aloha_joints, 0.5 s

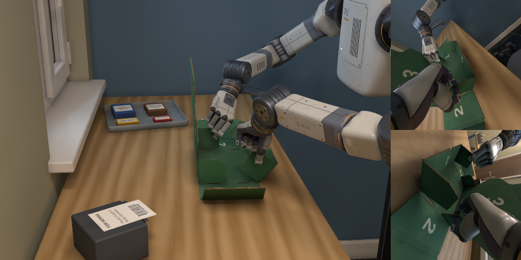R joints 35 52 -59 118 54 -42 -44, 479 -110 43, 53 3 -85, -2 100 2, 0, tips 17 37 106, 19 50 108, 6 45 62, -11 43 56, -22 42 50. L joints 42 59 -64 124 79 -50 -38, 394 119 65, 14 -8 -99, -1 100 -8, 0, tips 18 -37 106, 19 -51 107, 6 -44 67, -10 -40 59, -21 -40 54. Torso joints 741. Base. Camera 620 1270 579, -6 -94 -35, -100 7 0
[0.731, 1.025, -1.113, 2.162, 1.384, -0.874, -0.670, 0.00, 0.018, -0.037, 0.106, 0.019, -0.051, 0.107, 0.006, -0.044, 0.067, -0.010, -0.040, 0.059, -0.021, -0.040, 0.054, 0.607, 0.901, -1.037, 2.066, 0.948, -0.737, -0.769, 0.00, 0.017, 0.037, 0.106, 0.019, 0.050, 0.108, 0.006, 0.045, 0.062, -0.011, 0.043, 0.056, -0.022, 0.042, 0.050, 0.741, 0.000, 0.000, 0.000]

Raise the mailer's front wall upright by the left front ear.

[0.718, 0.891, -1.059, 1.788, 1.838, -0.982, -1.025, 0.00, 0.020, -0.056, 0.094, 0.023, -0.034, 0.094, 0.007, -0.045, 0.063, -0.010, -0.042, 0.056, -0.021, -0.042, 0.051, 0.609, 0.897, -1.041, 2.055, 0.955, -0.739, -0.774, 0.00, 0.019, 0.056, 0.095, 0.024, 0.031, 0.090, 0.006, 0.045, 0.063, -0.010, 0.043, 0.056, -0.022, 0.042, 0.051, 0.740, 0.000, 0.000, 0.000]
